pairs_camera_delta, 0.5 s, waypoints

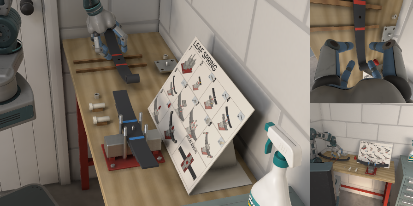R -148 -200 1695, 35 73 59, 82 6 -56, 66, tips 0 -43 157, 42 0 158, 0 43 158, -43 0 158. Base. Camera 913, 5 -83 -56

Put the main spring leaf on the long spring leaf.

position x=-3 y=-9 z=+83 rotation rx=+2.1 ry=-1.5 rz=+1.1 grip=+1 thumb thumb_x=+0 thumb_y=+1 thumb_z=+0 index index_x=+0 index_y=+0 index_z=+0 middle middle_x=+0 middle_y=+0 middle_z=+0 ring ring_x=+0 ring_y=+0 ring_z=+0 | base forward=+0 left=+0 turn_left=+0.0
